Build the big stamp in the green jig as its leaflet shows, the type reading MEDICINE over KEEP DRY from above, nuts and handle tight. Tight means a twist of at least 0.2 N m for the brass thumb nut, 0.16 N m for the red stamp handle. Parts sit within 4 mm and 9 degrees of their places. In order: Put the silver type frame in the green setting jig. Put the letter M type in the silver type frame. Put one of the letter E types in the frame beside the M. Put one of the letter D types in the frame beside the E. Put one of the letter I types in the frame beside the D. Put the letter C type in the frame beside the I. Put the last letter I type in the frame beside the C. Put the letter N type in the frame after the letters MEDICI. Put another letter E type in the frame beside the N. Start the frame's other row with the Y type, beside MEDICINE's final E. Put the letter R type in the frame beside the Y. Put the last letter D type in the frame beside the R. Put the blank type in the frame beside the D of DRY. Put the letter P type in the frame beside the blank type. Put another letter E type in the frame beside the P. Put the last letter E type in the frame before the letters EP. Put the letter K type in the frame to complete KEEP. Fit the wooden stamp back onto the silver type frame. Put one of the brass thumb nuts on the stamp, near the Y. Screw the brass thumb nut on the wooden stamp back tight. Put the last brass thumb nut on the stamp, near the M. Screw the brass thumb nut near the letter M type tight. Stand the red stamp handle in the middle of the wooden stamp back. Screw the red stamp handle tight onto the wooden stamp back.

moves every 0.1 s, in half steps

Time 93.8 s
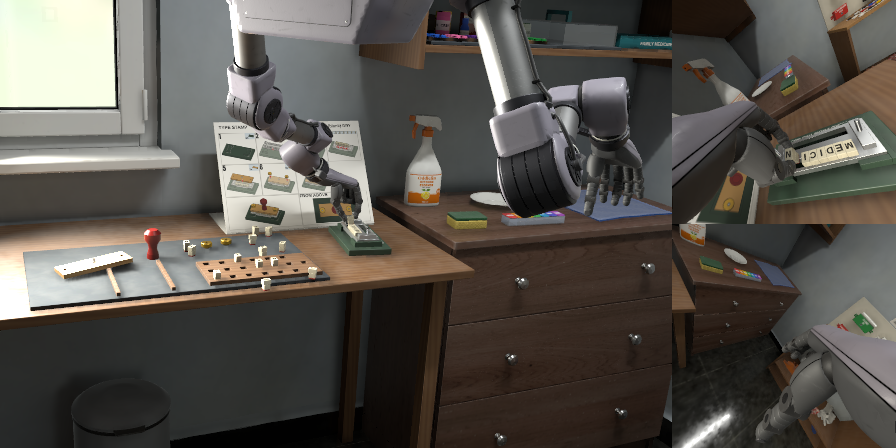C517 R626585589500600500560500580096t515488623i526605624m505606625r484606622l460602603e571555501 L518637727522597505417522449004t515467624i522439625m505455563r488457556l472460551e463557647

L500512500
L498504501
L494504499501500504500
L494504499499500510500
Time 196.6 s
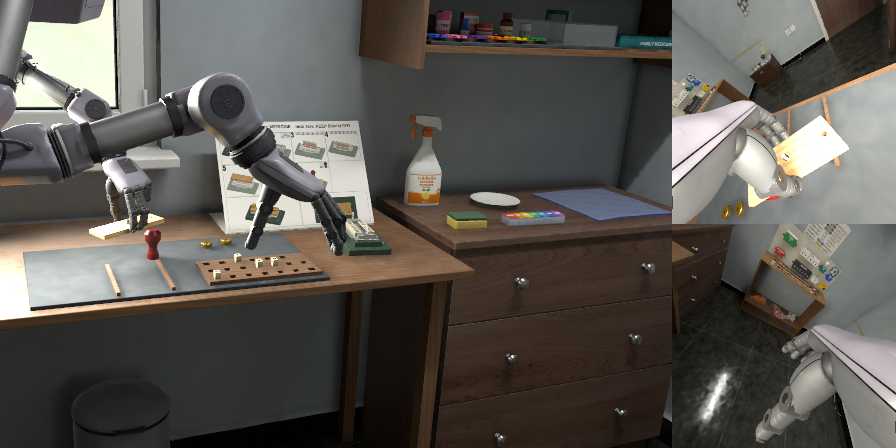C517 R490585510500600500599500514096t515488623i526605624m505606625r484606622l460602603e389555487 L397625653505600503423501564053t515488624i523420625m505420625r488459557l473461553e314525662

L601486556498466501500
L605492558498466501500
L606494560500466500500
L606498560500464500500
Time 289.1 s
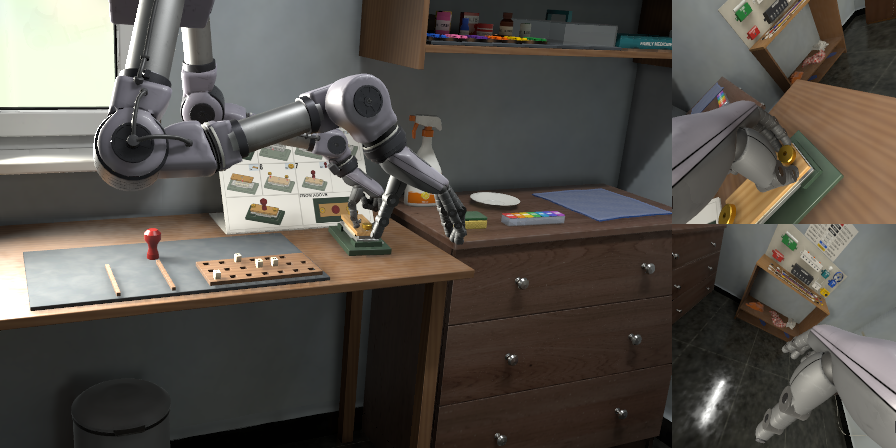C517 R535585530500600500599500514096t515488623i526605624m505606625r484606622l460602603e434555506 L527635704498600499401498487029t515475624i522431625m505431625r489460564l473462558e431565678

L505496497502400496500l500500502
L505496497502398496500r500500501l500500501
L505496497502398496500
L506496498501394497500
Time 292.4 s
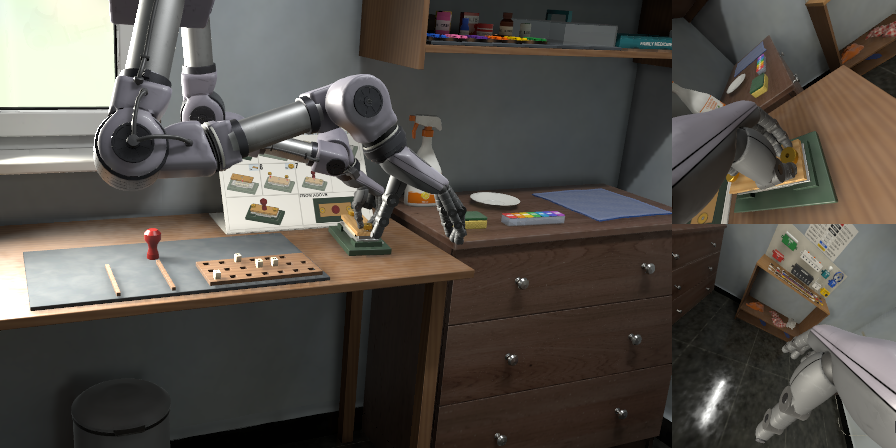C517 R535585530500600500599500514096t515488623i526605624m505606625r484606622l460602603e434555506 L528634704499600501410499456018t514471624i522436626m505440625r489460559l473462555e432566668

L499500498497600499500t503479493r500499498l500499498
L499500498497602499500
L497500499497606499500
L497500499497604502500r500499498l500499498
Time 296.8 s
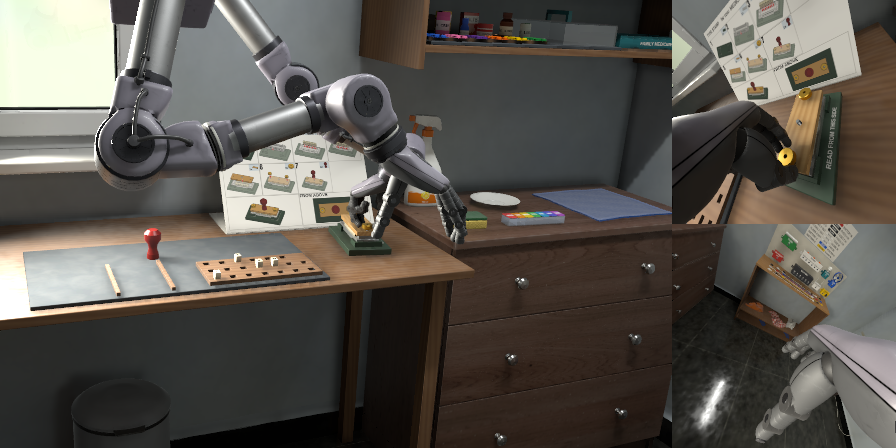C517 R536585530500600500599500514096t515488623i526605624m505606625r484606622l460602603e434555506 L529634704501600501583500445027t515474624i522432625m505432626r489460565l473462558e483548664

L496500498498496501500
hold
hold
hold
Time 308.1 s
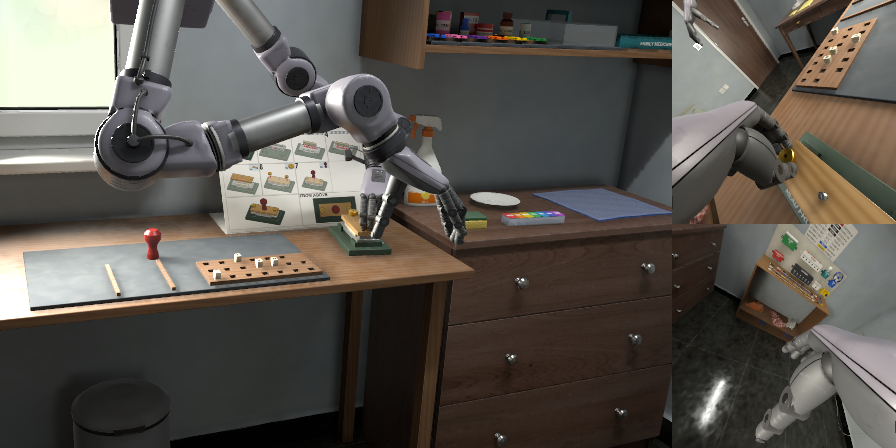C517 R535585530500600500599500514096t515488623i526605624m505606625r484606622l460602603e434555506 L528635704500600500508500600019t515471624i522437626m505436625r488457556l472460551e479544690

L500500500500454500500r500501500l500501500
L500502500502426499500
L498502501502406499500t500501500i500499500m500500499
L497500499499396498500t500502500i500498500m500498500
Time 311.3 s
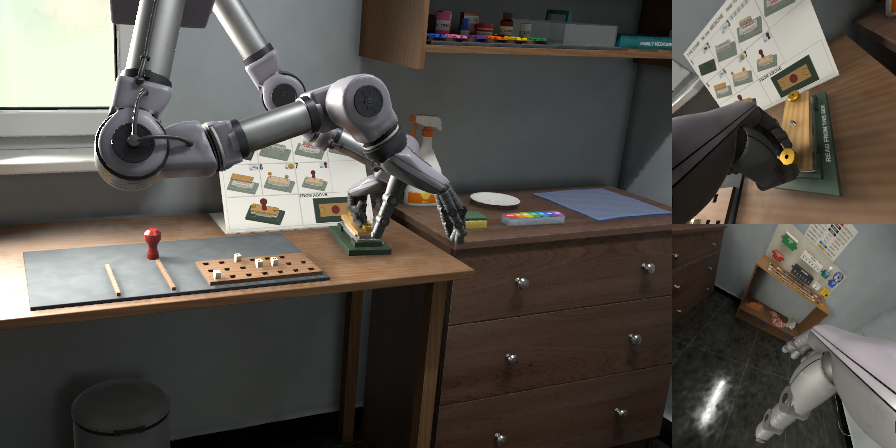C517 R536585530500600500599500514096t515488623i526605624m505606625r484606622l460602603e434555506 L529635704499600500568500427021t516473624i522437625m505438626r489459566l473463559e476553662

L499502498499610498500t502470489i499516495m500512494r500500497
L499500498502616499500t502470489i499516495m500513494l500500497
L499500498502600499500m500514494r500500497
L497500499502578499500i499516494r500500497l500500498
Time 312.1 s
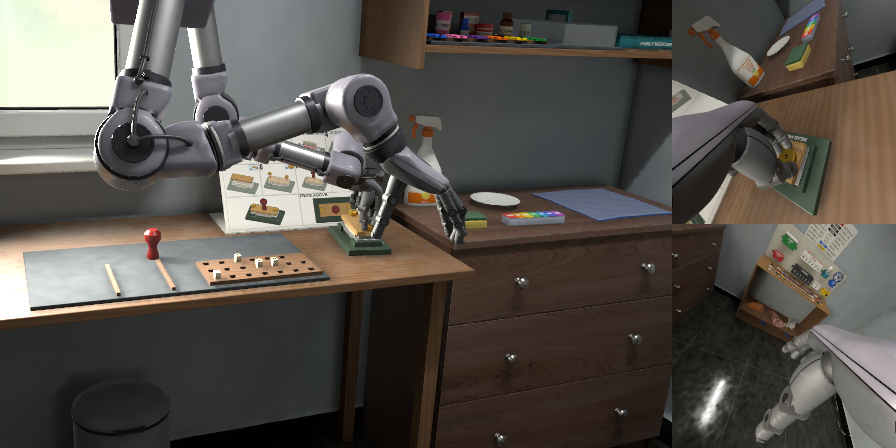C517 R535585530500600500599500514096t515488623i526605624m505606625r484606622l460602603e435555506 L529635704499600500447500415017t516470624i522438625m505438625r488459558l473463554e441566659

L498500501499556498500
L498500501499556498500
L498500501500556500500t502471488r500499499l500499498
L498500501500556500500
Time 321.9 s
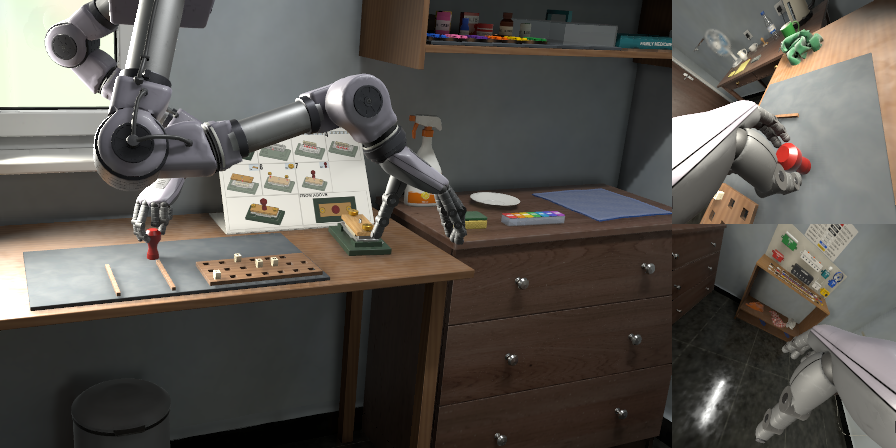C517 R535585530500600500599500514096t515488623i526605624m505606625r484606622l460602603e434555506 L405636666500600500545500589046t515484624i523423625m505423625r489459566l473462560e363533672

Lt500495500i500505500m500504500
Lm500504500
Lt500496500i500505500m500504500
Lt500497500i500505500m500504500
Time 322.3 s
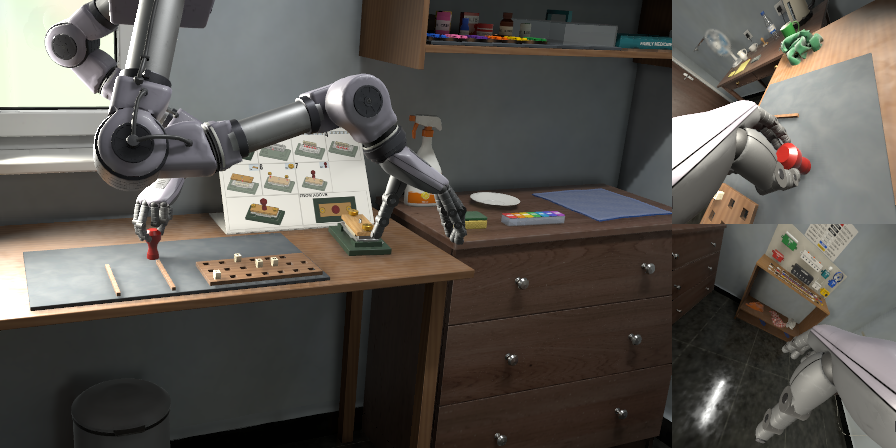C517 R535585530500600500599500514096t515488623i526605624m505606625r484606622l460602603e434555506 L405636666500600500545500589036t515479624i523429625m505428625r489459566l473462560e363533672

Lt500497500i500505500m500504500
Lt500501500i500500499m500504500
Li500499500m500504500
Lt500496500i500503500m500501500
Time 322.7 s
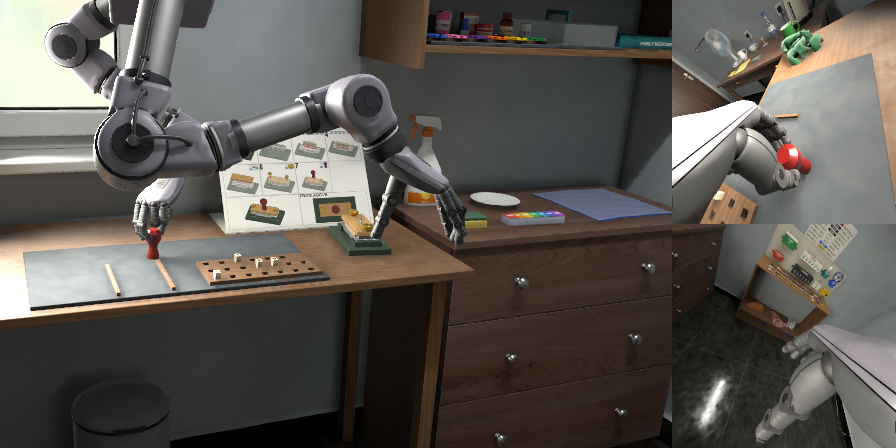C517 R535585530500600500599500514096t515488623i526605624m505606625r484606622l460602603e434555506 L405635666500600500545500589035t515480624i523429625m505432625r489459566l473462560e363533672

Lt501489498i499506499m500502499r500500498l500500498
Lt501488498i499507499r500500497
Li500505499m500503499l500500497
L501492502500498500500i499507499m500505499r500500497
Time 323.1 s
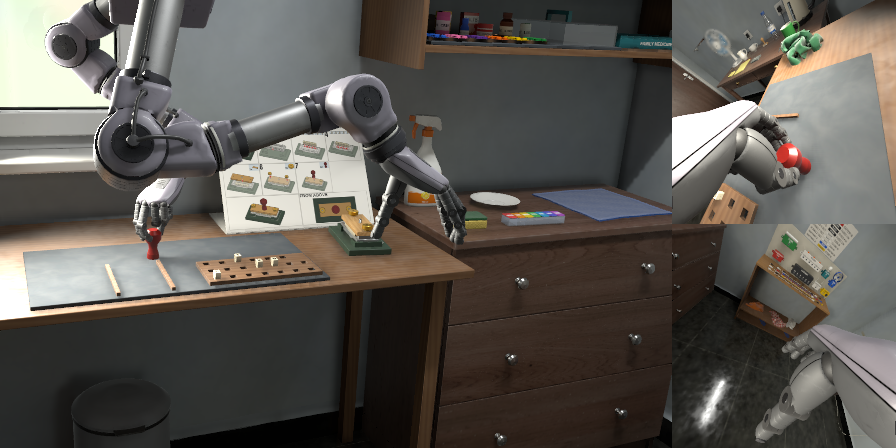C517 R535585530500600500599500514096t515488623i526605624m505606625r484606622l460602603e434555506 L405636666500600500545500589032t515478624i522431626m505431625r489459563l473462558e363533672

L504478502500496500500t500489498r500500497l500500498
L514474507500482500500l500500498
L533480514500458500500r500500497l500500498
L548486521500440500500t502488498m500505498l500500498
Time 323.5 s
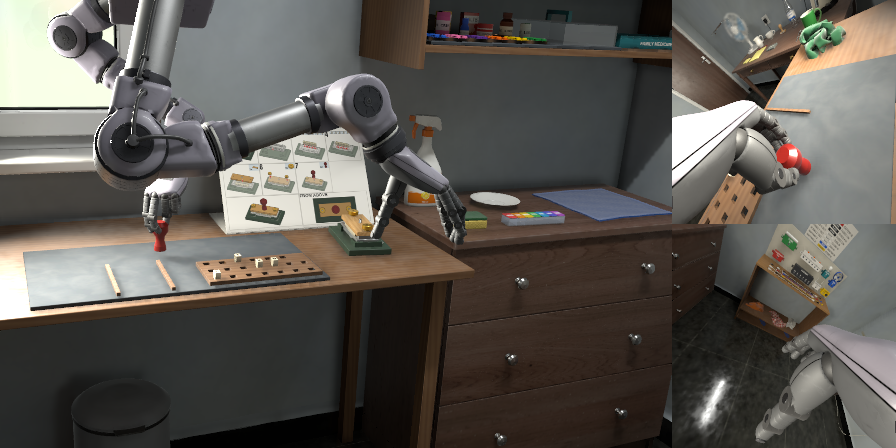C517 R535585530500600500599500514096t515488623i526605624m505606625r484606622l460602603e434555506 L410631668499600501525499597032t514478624i522431626m505431625r489459559l473462555e361529681

L555486526499432498500t502486497i499508498m500506498r500499497l500499498
L554488524499430498500t502485497l500499498
L556488523499430498500r500499498l500499498
L557488525499428498500r500499499
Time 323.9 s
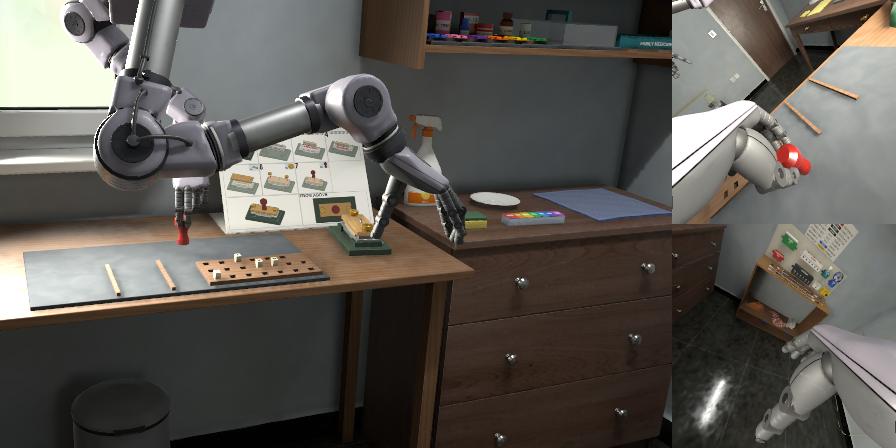C517 R535585530500600500599500514096t515488623i526605624m505606625r484606622l460602603e434555506 L422628674499600500473500596031t515478624i522431626m505431625r488458556l473461552e364522697

L557490525499430498500r500499499l500499499
L557490525502428499500
L557490525502428499500
L556490523501430497500
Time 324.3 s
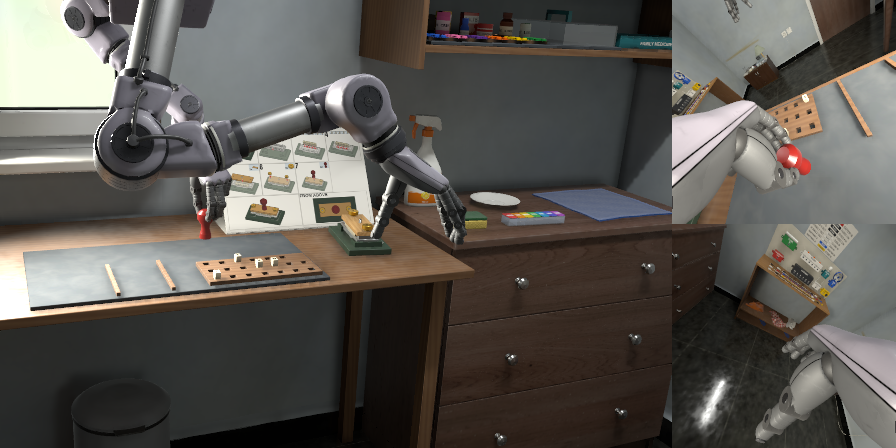C517 R535585530500600500599500514096t515488623i526605624m505606625r484606622l460602603e434555506 L434626679499600500427499569031t515478624i522431626m505431625r488457556l472460551e363519699

L560490525501428497500
L559490524502428499500
L557492525502430499500
L557492525502428499500
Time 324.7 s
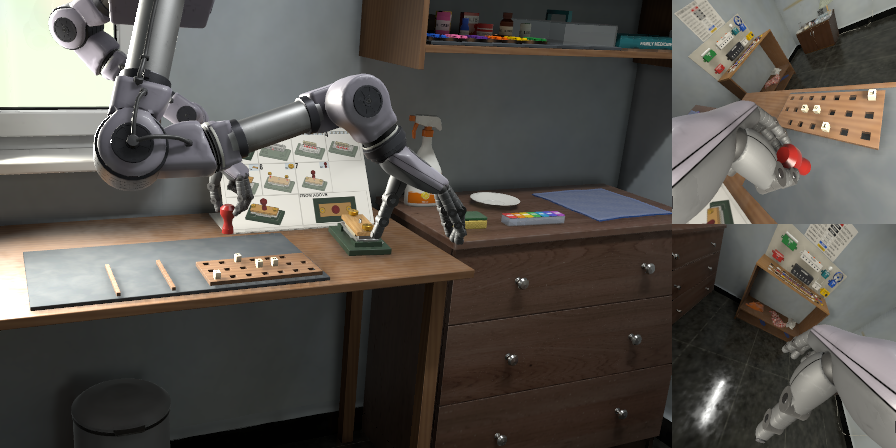C517 R535585530500600500599500514096t515488623i526605624m505606625r484606622l460602603e434555506 L447624685499600499402499522031t515478624i522431626m505431625r488457556l472460551e361525686

L559492524503428498500
L558492522503430498500
L556494523502430499500
L557494525502428499500
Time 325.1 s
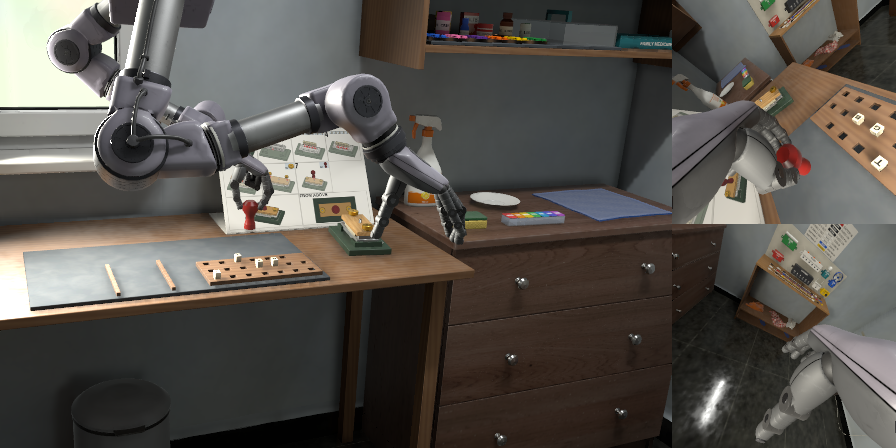C517 R535585530500600500599500514096t515488623i526605624m505606625r484606622l460602603e434555506 L459622690500600499405499469031t515478624i522431626m505431625r488457556l472460551e364536670

L557494525503428501500
L559494524503428501500
L559494524503430501500
L560494525503430501500
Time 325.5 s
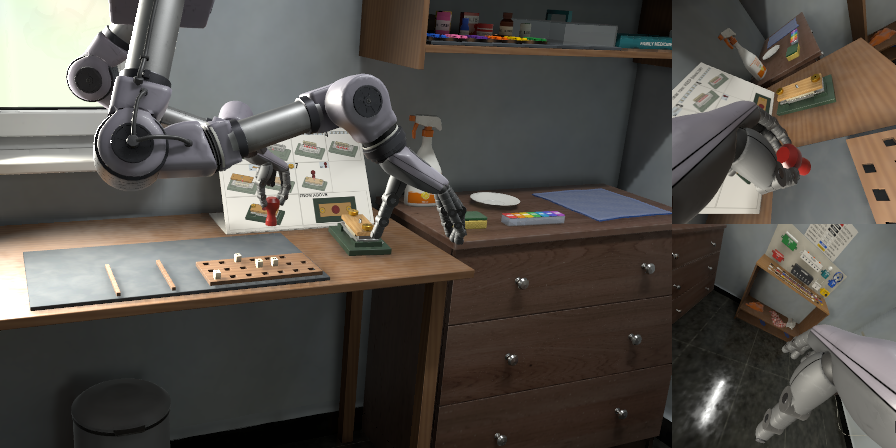C517 R535585530500600500599500514096t515488623i526605624m505606625r484606622l460602603e434555506 L472621696500600499434499425031t515478624i522431626m505431625r488457556l472460551e377549658

L560494525503428501500
L557494525503428501500
L557496525501428502500
L559496524501430502500
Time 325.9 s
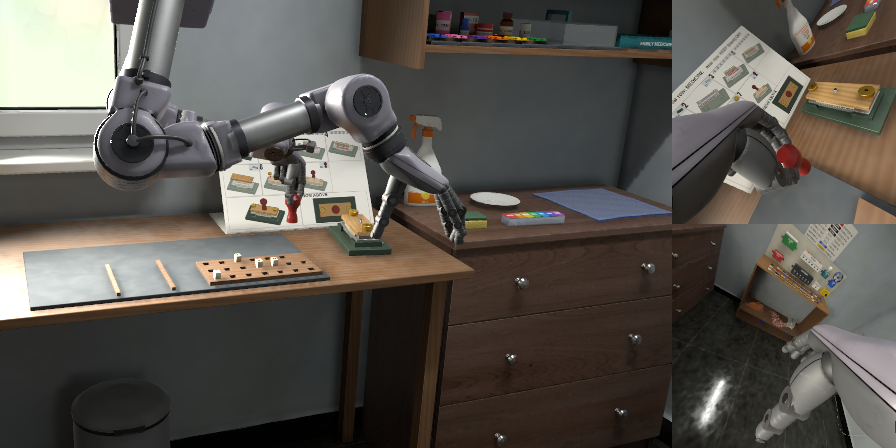C517 R535585530500600500599500514096t515488623i526605624m505606625r484606622l460602603e434555506 L484620701501600499481499402031t515478624i522431626m505431625r488457556l472460551e398561653

L559494524501430502500
L559496524501430502500
L559496524501428502500
L559496524501428502500
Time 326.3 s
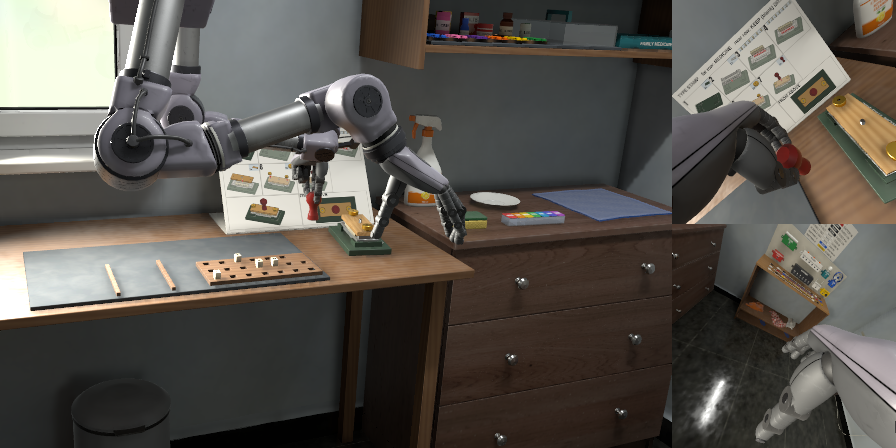C517 R535585530500600500599500514096t515488623i526605624m505606625r484606622l460602603e434555506 L496619707501600500534500406031t515478624i522431626m505431625r488457556l472460551e423567657

L559496524501428502500
L558496526501430502500
L560496525498430501500
L559496524498430501500
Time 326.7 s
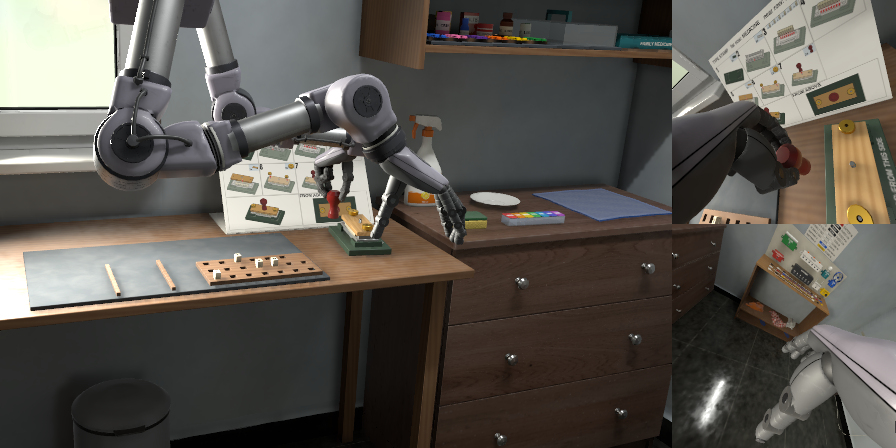C517 R535585530500600500599500514096t515488623i526605624m505606625r484606622l460602603e434555506 L509619712500600500577500437031t515478624i522431626m505431625r488457556l472460551e450564665

L559498524500430500500
L555498526500430500500
L554498524500434500500
L545498521500446500500
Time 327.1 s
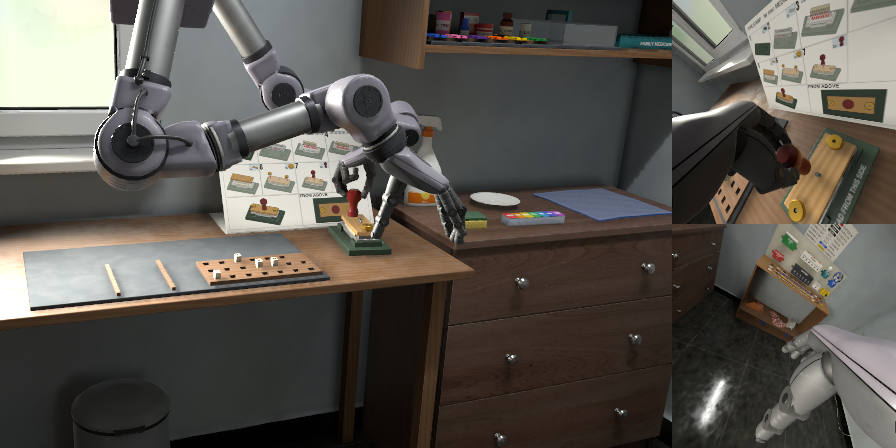C517 R535585530500600500599500514096t515488623i526605624m505606625r484606622l460602603e434555506 L521619718500600501598500482031t515478624i522431626m505431625r488457556l472460551e474553675

L533498514500458500500
L517498508498476501500
L507500503498490501500
hold
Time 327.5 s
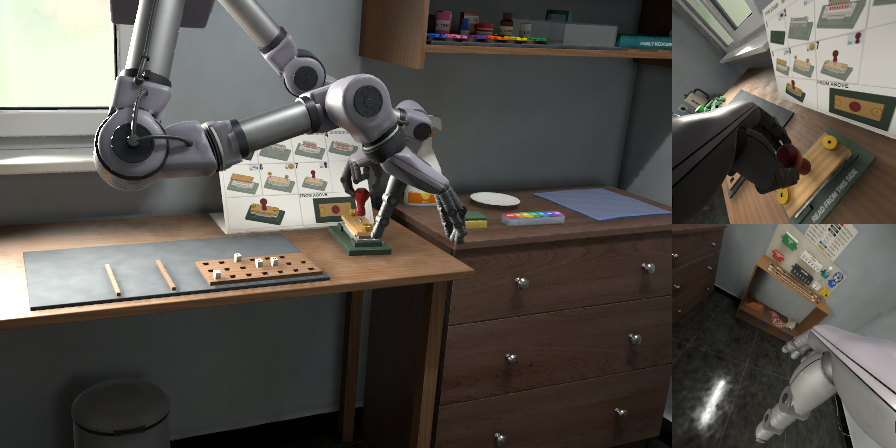C517 R535585530500600500599500514096t515488623i526605624m505606625r484606622l460602603e434555506 L524619719499600500600501498031t515478624i522431626m505431625r488457556l472460551e485544680

hold
hold
L501502502
L501506502
L501508502
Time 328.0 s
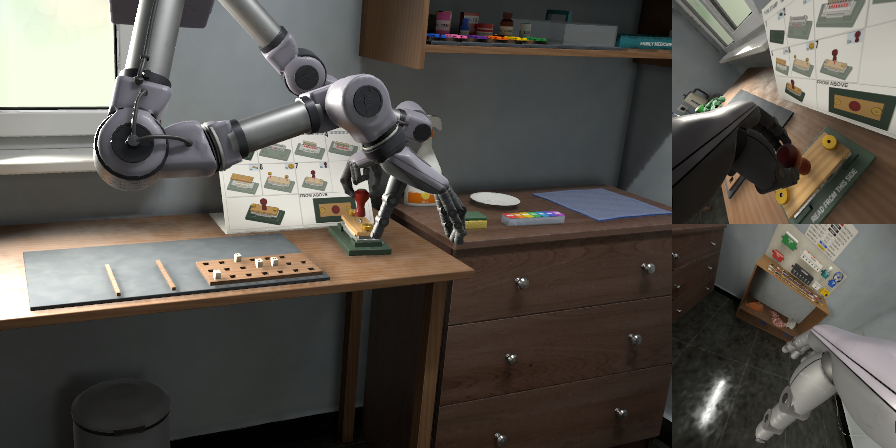C517 R535585530500600500599500514096t515488623i526605624m505606625r484606622l460602603e434555506 L524619719499600500600501498031t515478624i522431626m505431625r488457556l472460551e485543680

L501510502501500497500
L500510500
L500508500
L503506501
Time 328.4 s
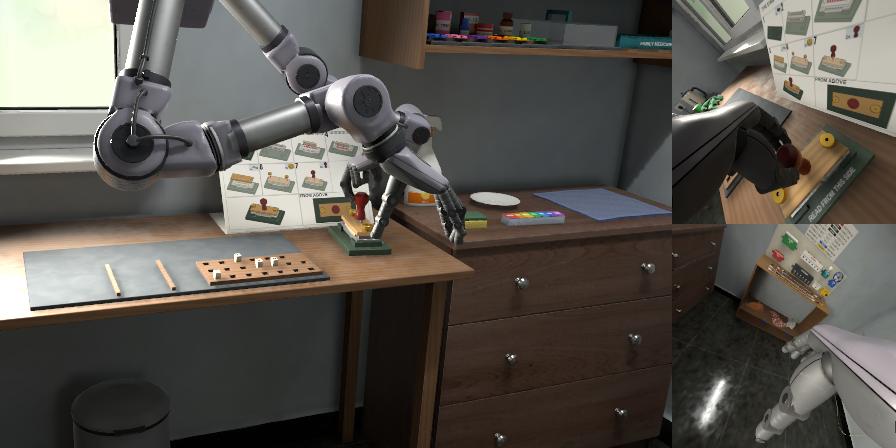C517 R535585530500600500599500514096t515488623i526605624m505606625r484606622l460602603e434555506 L524621719501600500600499498031t515478624i522431626m505431625r488457556l472460551e486542680

L500506500
L500508500
L500508500
hold
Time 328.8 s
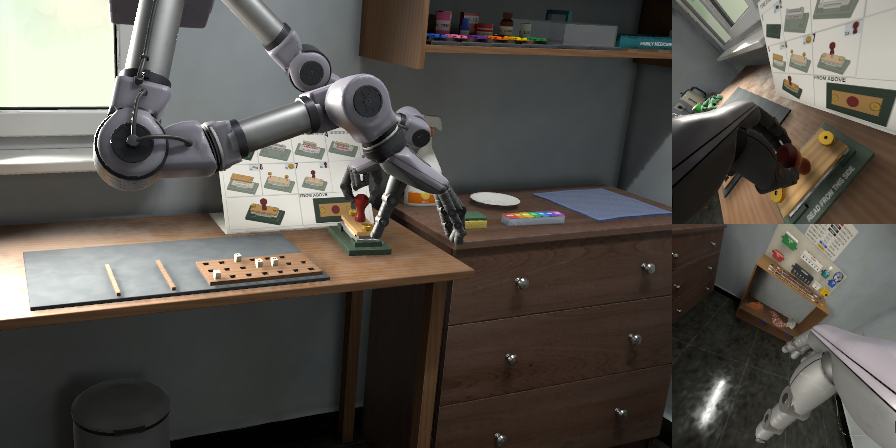C517 R535585530500600500599500514096t515488623i526605624m505606625r484606622l460602603e434555506 L524623719500600500600500498031t515477624i522431626m505431625r488457556l472460551e488541680

hold
L500502500500502500500t503484496i499510497m500508497
L500500500500516500500t504479494i499513496m500510496
L501500502500534500500t503478494
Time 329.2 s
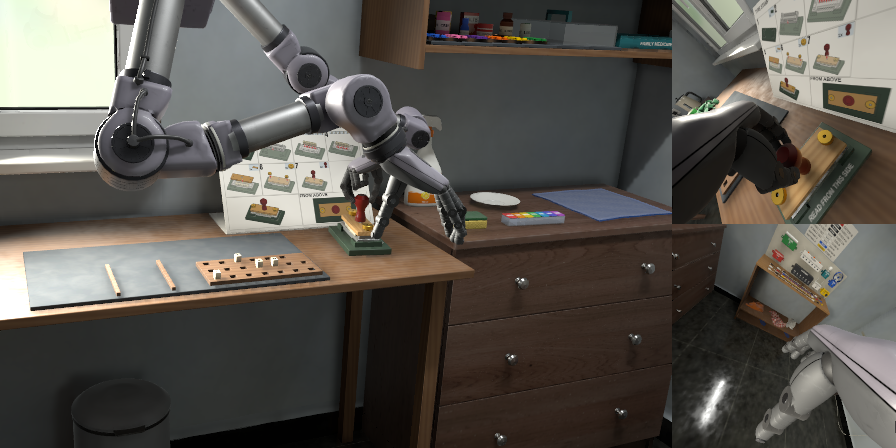C517 R535585530500600500599500514096t515488623i526605624m505606625r484606622l460602603e434555506 L525623719500600500599500489030t516477624i522431625m505432625r488457556l472460551e487542679

L501500502500564500500
L503500501500590500500l500499499
L499502498502604499500
L499502498502608499500
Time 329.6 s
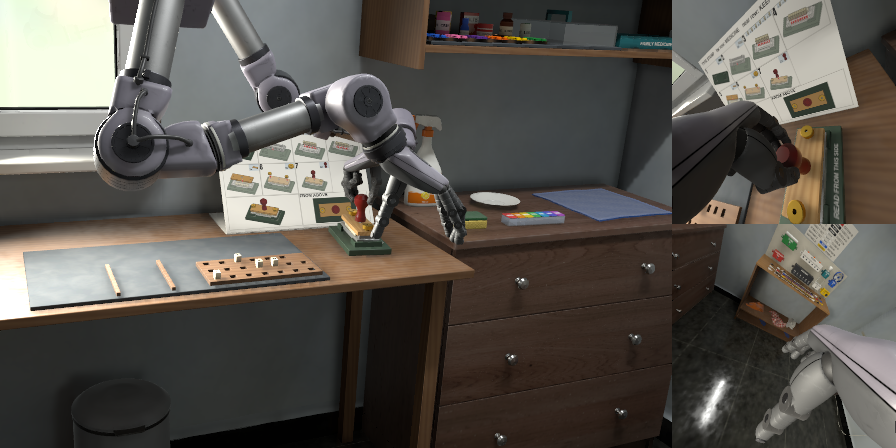C517 R535585530500600500599500514096t515488623i526605624m505606625r484606622l460602603e434555506 L525623719500600499571499429030t516477624i522431625m505432625r488457556l472459551e472555672

L499502498502608499500
L502500499502608499500
L499500498500608500500
L499500498500608500500
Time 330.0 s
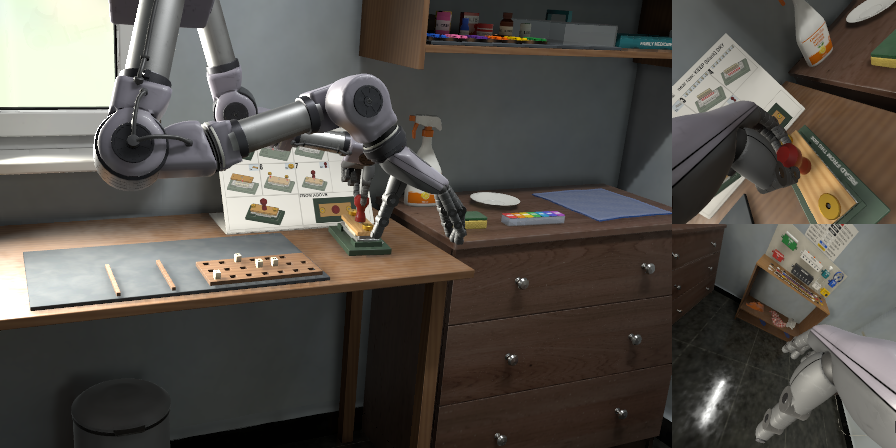C517 R535585530500600500599500514096t515488623i526605624m505606625r484606622l460602603e435555506 L525623719499600499498499400030t516477624i522431625m505432625r488457556l472459550e450564668

L499500498501608497500
L499500498501608497500
L498500501499608498500
L498500501499606498500
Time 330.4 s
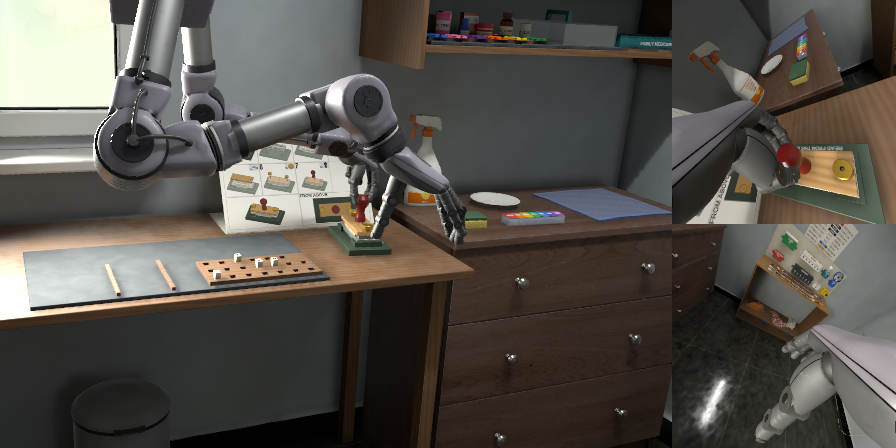C517 R535585530500600500599500514096t515488623i526605624m505606625r484606622l460602603e435555506 L525623719499600500426499433030t516477624i522431625m505432625r488457556l472459550e432565675

L498500501499608498500
L498500501499606498500t500478494
L498500501497606499500
L497500502497608499500
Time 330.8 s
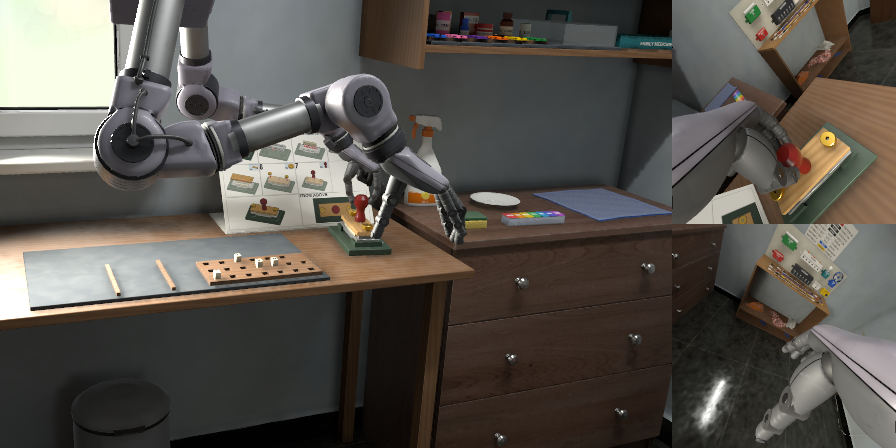C517 R535585530500600500599500514096t515488623i526605624m505606625r484606622l460602603e434555506 L525623719499600501400499507030t516477624i522431625m505432625r488457556l472459550e426560692

L497500502497608499500
L497500502497608499500
L499500503498608501500
L499500503498606501500
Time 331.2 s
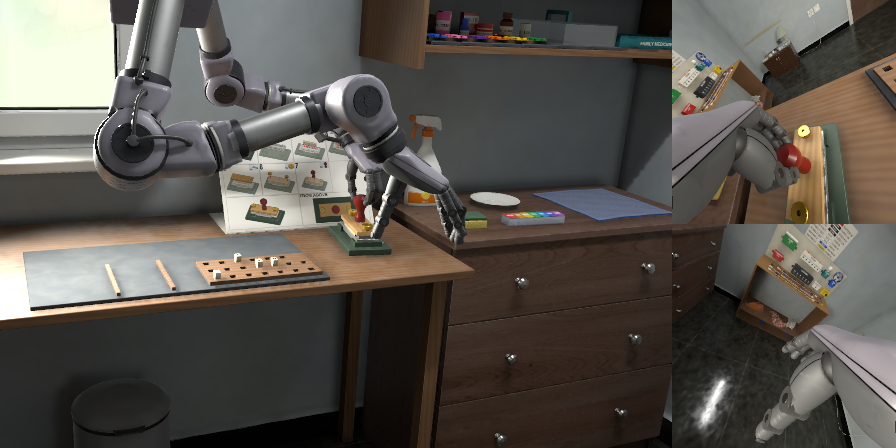C517 R535585530500600500599500514096t515488623i526605624m505606625r484606622l460602603e434555506 L524623719500600502436499577030t515476624i522431625m505431625r488457556l472459550e439554704

L499500503498606501500
L501502504498606501500
L501500504499600503500
L499500503499594503500
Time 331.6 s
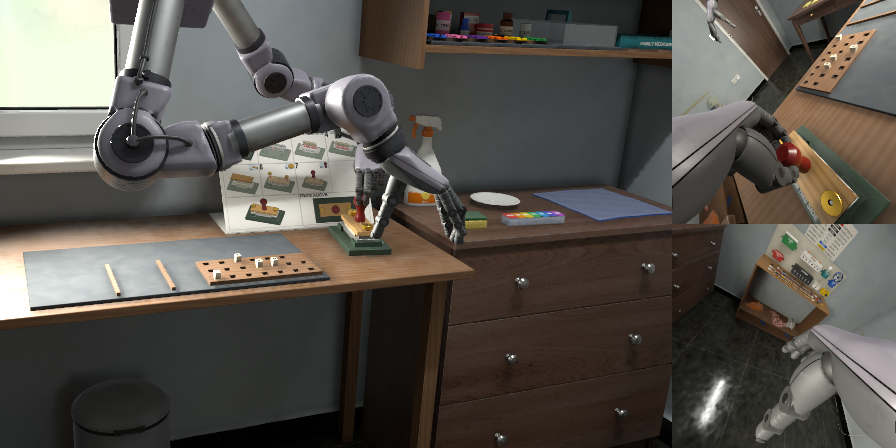C517 R535585530500600500599500514096t515488623i526605624m505606625r484606622l460602603e434555507 L524623719501600500508499600030t515475624i523430625m505430625r488457556l472459550e466547701

L500500500499572503500
L500498500501534504500
hold
L498500501501502502500
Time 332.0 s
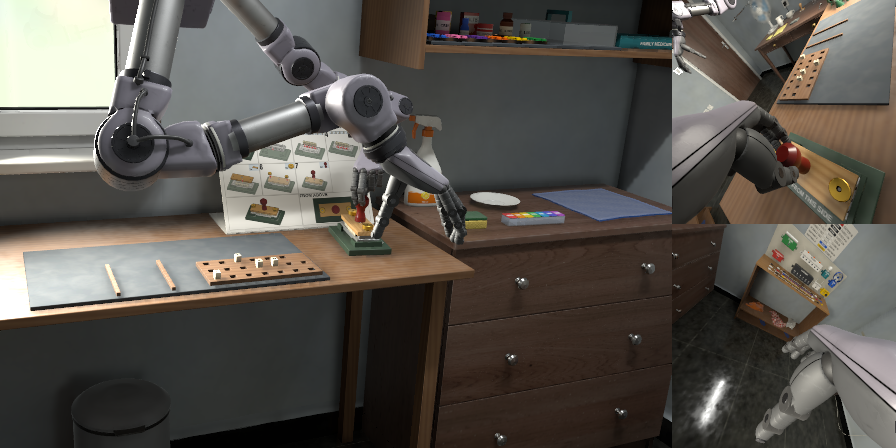C517 R535585530500600500599500514096t515488623i526605624m505606625r484606622l460602603e434555506 L524623719500600500531500595030t515476624i523430625m505431625r488457556l472459550e481539697

hold
hold
L500500500500496500500t501490498i499507499m500506499
L500500500500490500500t501500500i500500501m500501500
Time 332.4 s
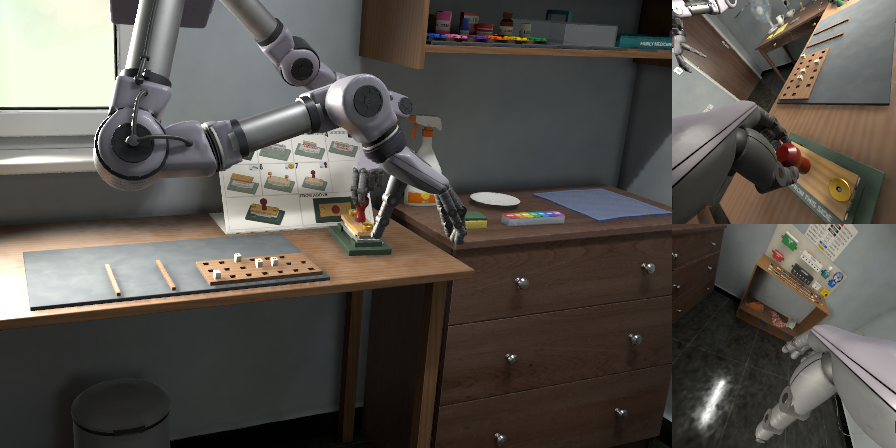C517 R535585530500600500599500514096t515488623i526605624m505606625r484606622l460602603e434555506 L525623719500600500530500595031t515476624i523430625m505430625r488457556l472459550e480539697

L500500500500474500500t500501500i500499500m500499500
L500502500500454500500
L498502501500424500500t500500499i500499499m500499499
L498500501500398500500t500501500
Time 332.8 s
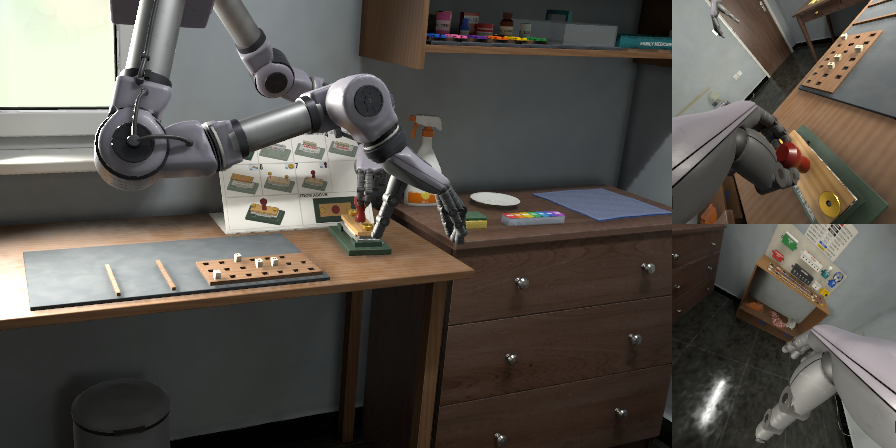C517 R535585530500600500599500514096t515488623i526605624m505606625r484606622l460602603e435555506 L524623720499600501485499599035t515478624i523427625m505428625r488457556l472459550e466547701

L497500499499388498500t500502500i500499500m500498500
L501500497499386496500i500499500
L501500497499386496500
L501500497499386498500
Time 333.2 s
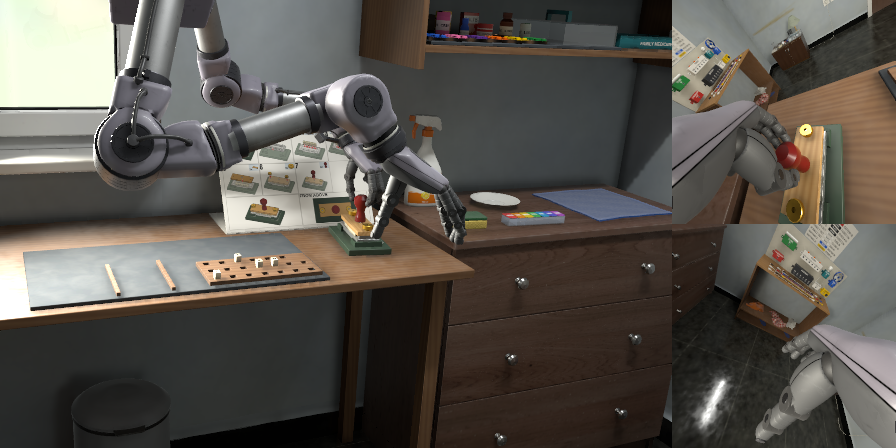C517 R535585530500600500599500514096t515488623i526605624m505606625r484606622l460602603e435555506 L524623719498600501416498553038t515479624i523426625m505426625r488457556l472459550e437554704

L501500497499386498500m500501500r500501502l500501502
L502498496499388496500r500501504l500502503
L502498496502392496500r500501504l500502504
L502500499503390498500r500501504l500501503
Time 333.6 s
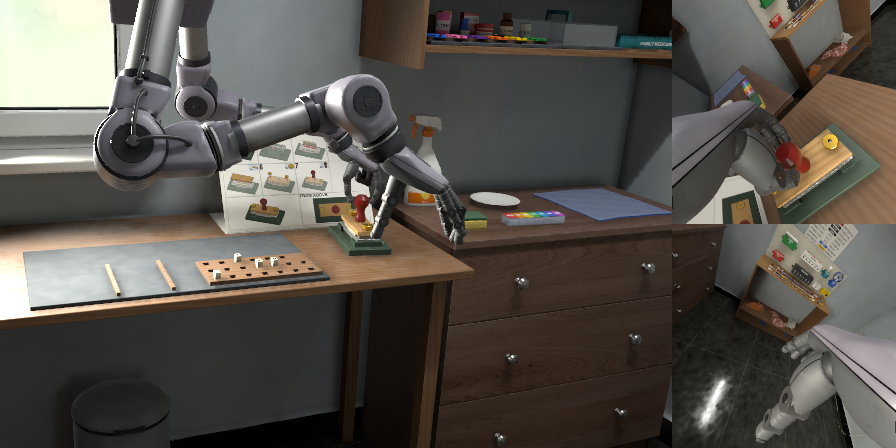C517 R535585530500600500599500514096t515488623i526605624m505606625r484606622l460602603e434555506 L524623719499600499404498473038t515480624i523426625m505427625r488459560l473461554e426561690

L503500498503390498500m500499500r500501503l500501503
L503500498502388499500r500501504l500501503
L503500498503384501500l500501503
L504500499503384501500r500500503l500500503
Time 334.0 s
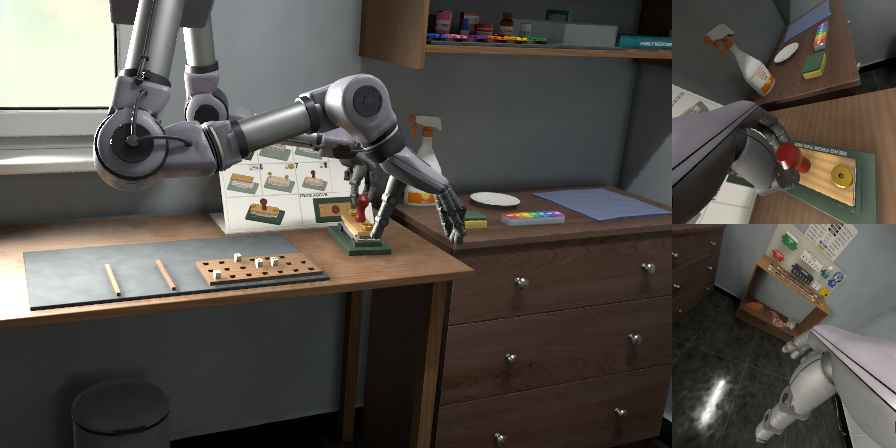C517 R535585530500600500599500514096t515488623i526605624m505606625r484606622l460602603e434555506 L524623719500600498457499410038t515480624i523426625m505426625r489460564l473463558e434566673

L504500499503386501500r500500502
L503500501502386503500
L502498499502384503500
L503498501501384502500
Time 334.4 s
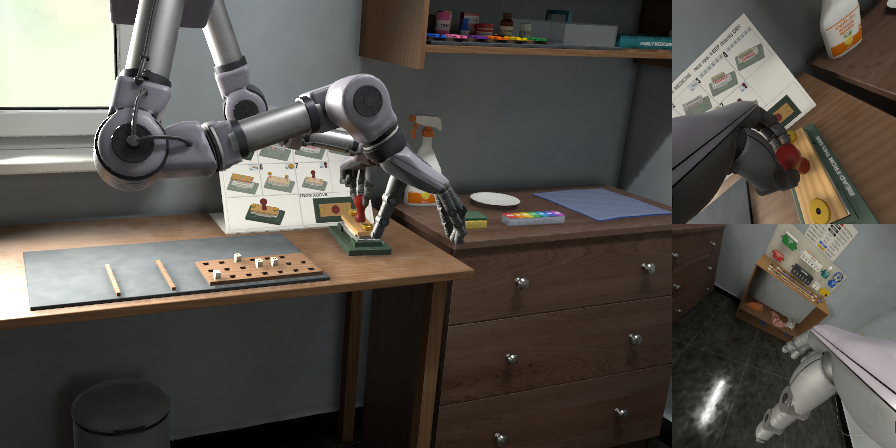C517 R535585530500600500599500514096t515488623i526605624m505606625r484606622l460602603e434555506 L525623719501600499540499408038t515480624i523426625m505426625r489460566l473462559e455562668

L502500499501384502500
L501498502499386503500
L500496500499386503500
L501496502499390503500
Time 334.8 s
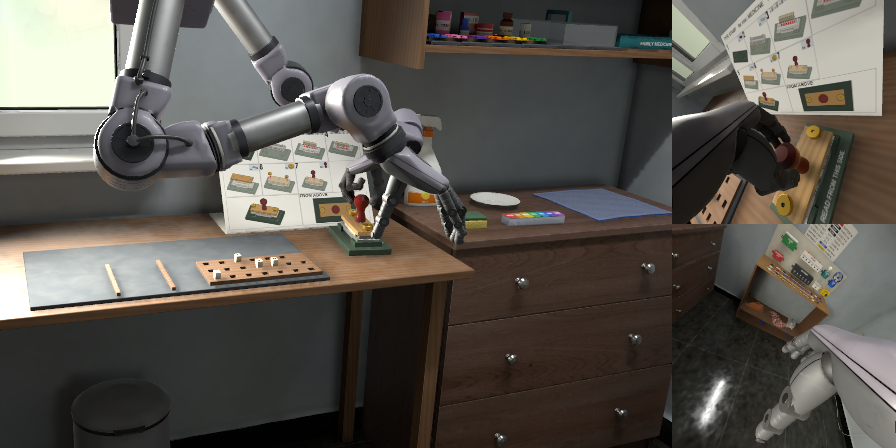C517 R535585530500600500599500514096t515488623i526605624m505606625r484606622l460602603e434555506 L525624720501600501596499471038t515480624i523426625m505426625r489460566l473462559e479550675

L499496498499424503500
L499494498498470501500
L497500495497494502500
hold
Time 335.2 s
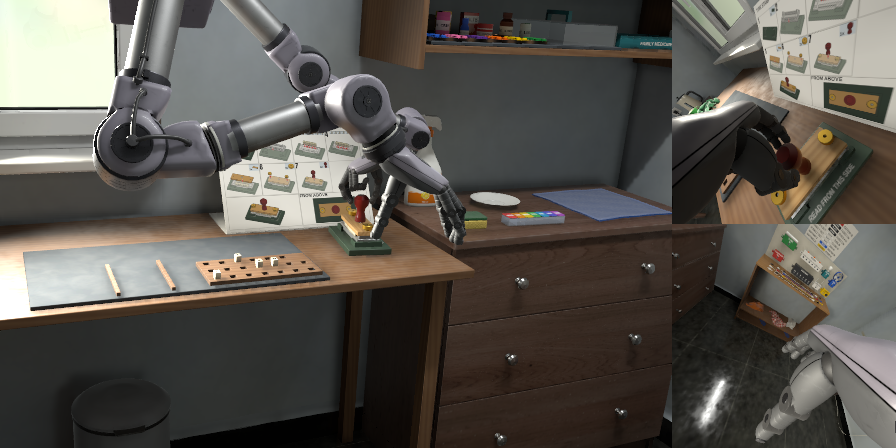C517 R535585530500600500599500514096t515488623i526605624m505606625r484606622l460602603e434555506 L525623719500600500600500494039t515480624i523426625m505426625r489460566l473462559e487541679

L503498501500500500500
hold
hold
L501500502i500501500
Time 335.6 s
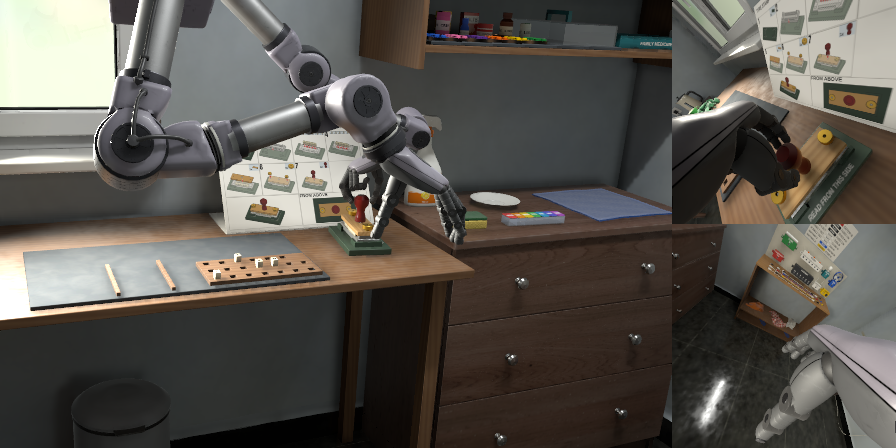C517 R535585530500600500599500514096t515488623i526605624m505606625r484606622l460602603e434555506 L525623719500600500600500494039t515480624i523426625m505426625r489460566l473462559e487541679

L501500502500502500500t500496500i500505500m500504500
L500500500500506500500
L499502498500516500500i500505500m500504500
L500502500500528500500i500502500m500501500
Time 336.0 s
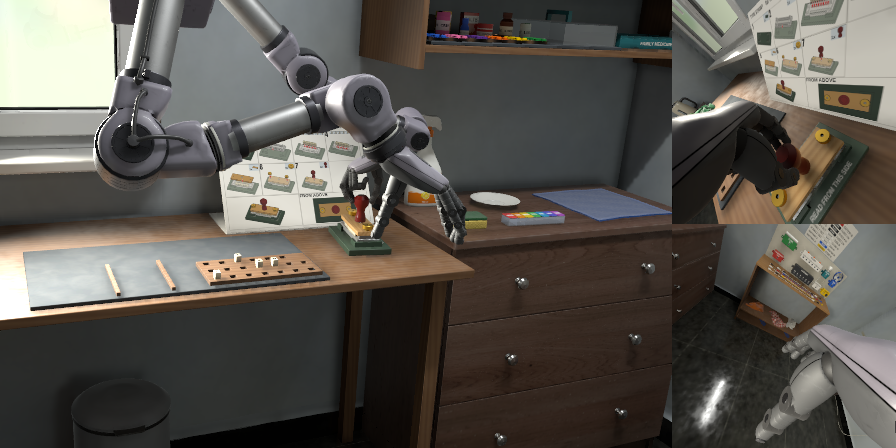C517 R535585530500600500599500514096t515488623i526605624m505606625r484606622l460602603e434555506 L525623719500600500599500485034t515478624i523430626m505429625r489460566l473462559e486543679

L500502500500558500500t501489498i500505499m500504499r500500498l500500499
L502502499500594500500t502481495i499509497m500508497r500500497l500500497
L499502498500612500500t502478494i499511497m500510496
L499500498500614500500t501478494i499512497m500511496r500500497l500500498
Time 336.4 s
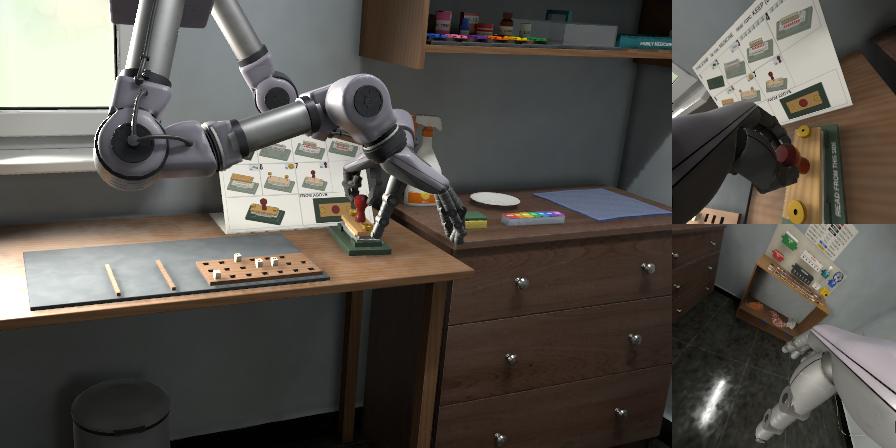C517 R535585530500600500599500514096t515488623i526605624m505606625r484606622l460602603e434555506 L525623719500600499574499432031t516476624i523430625m505430625r489460563l473462557e471555671

L497500499502614499500m500511497r500500497l500500498
L497500499502618499500l500500498
L497502499502616499500r500500497l500500498
L497502499501616497500
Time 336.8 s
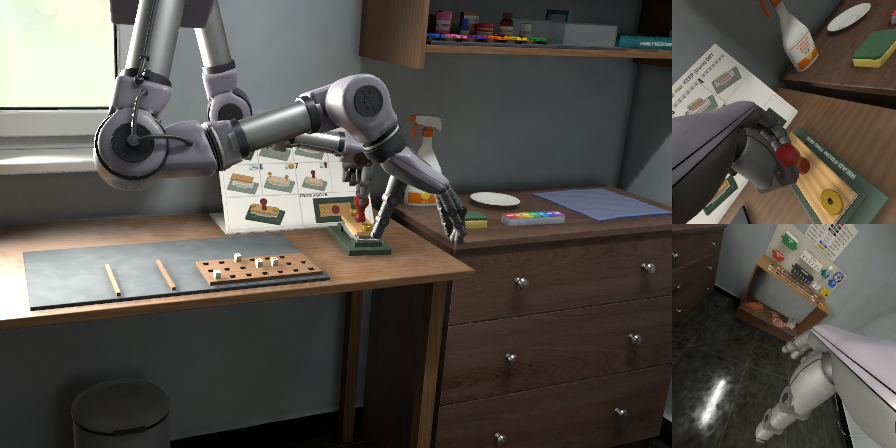C517 R535585530500600500599500514096t515488623i526605624m505606625r484606622l460602603e435555506 L525623719499600500485499401030t515476624i522431625m505430625r489460559l473462554e447565668

L497500499499616498500r500499497l500499498
L497500502499616498500
L497502502499616498500
L497500502499612498500r500499499l500499498
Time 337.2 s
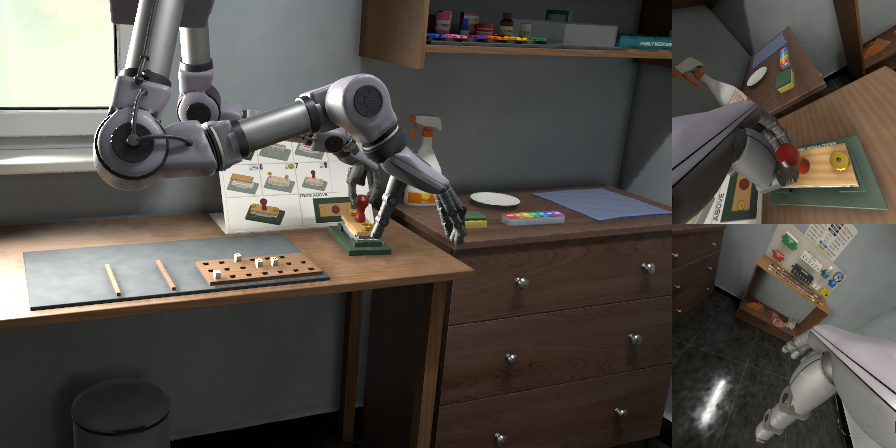C517 R535585530500600500599500514096t515488623i526605624m505606625r484606622l460602603e434555506 L525623719499600500415499448030t515476624i522431625m505430625r488459557l473461553e429565678

L498500504499608498500
L498502504499608498500
L498500504497610499500
L498500504497610499500
